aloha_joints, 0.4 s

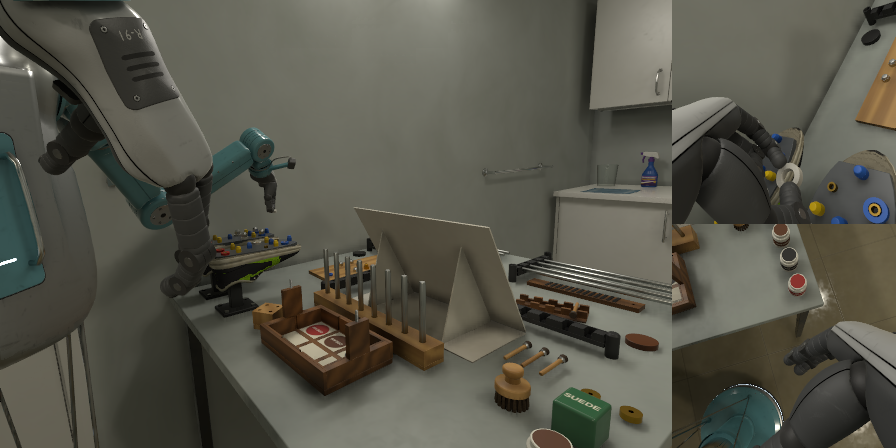R joints 84 18 -69 84 -84 95 -114, 413 -6 378, -72 23 -65, 69 19 -70, 96, tips 15 -12 123, 21 106 124, 4 106 125. L joints -22 36 72 100 4 -101 55, 65 747 253, -1 3 -100, 46 -89 -3, 8, tips 16 -30 107, 18 -62 108, 7 -45 63. Torso joints 432. Base. Camera 653 -194 416, -37 91 -18, 93 37 -4
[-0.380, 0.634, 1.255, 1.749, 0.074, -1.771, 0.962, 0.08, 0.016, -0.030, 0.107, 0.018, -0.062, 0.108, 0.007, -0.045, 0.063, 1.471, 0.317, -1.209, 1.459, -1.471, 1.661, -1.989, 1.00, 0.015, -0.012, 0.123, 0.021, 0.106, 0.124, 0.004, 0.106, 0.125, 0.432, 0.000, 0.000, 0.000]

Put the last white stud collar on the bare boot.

[-0.334, 0.538, 1.169, 1.860, -0.028, -1.881, 1.097, 0.00, 0.016, -0.040, 0.102, 0.020, -0.050, 0.102, 0.007, -0.045, 0.063, 1.471, 0.317, -1.209, 1.459, -1.471, 1.661, -1.989, 1.00, 0.015, -0.012, 0.123, 0.021, 0.106, 0.124, 0.004, 0.106, 0.125, 0.432, 0.000, 0.000, 0.000]
